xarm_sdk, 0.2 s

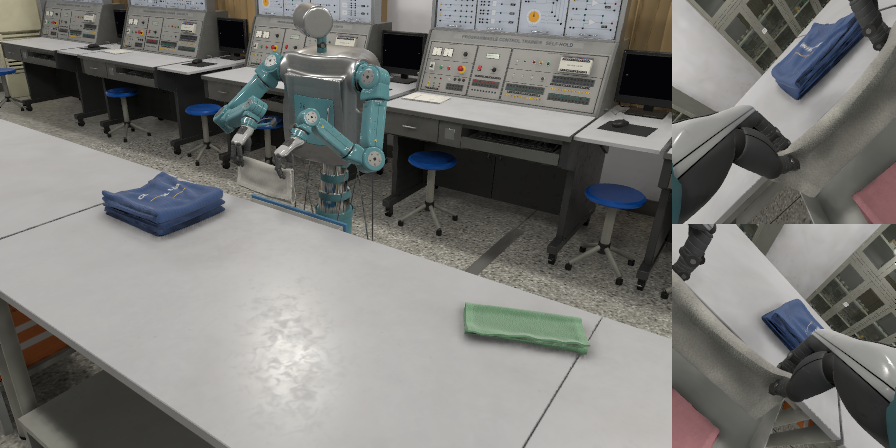R 457 -100 896, 9 1 -100, 99 7 9, 2, tips 15 33 126, 21 50 125, 4 51 126. L 460 106 892, 9 -1 -100, -99 11 -9, 2, tips 16 -33 125, 21 -50 126, 8 -50 125. Base. Camera 1922 1385 1598, -74 -53 -42, -58 81 0
right.set_servo_cartesian([456.7, -100.5, 896.5, 174.6, -0.2, 93.9])
right.set_gripper_position(20)
right.move_thumb(14.7, 33.2, 125.6)
right.move_index(21.1, 50.3, 125.4)
right.move_middle(3.6, 50.7, 126.3)
left.set_servo_cartesian([459.8, 106.3, 892.0, -174.8, 0.2, -96.6])
left.set_gripper_position(21)
left.move_thumb(15.9, -32.9, 125.3)
left.move_index(21.3, -50.5, 125.7)
left.move_middle(8.3, -49.9, 125.3)
base.move(0.0, 0.0, 0.0)

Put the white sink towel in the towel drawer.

right.set_servo_cartesian([446.3, -102.2, 883.8, 176.0, 0.0, 93.1])
right.set_gripper_position(0)
right.move_thumb(19.8, 73.7, 106.4)
right.move_index(18.4, 28.1, 112.9)
right.move_middle(5.2, 36.7, 118.8)
left.set_servo_cartesian([450.7, 103.6, 879.6, -176.1, -0.2, -97.1])
left.set_gripper_position(0)
left.move_thumb(20.1, -71.8, 106.5)
left.move_index(18.2, -24.9, 112.1)
left.move_middle(5.2, -38.1, 117.7)
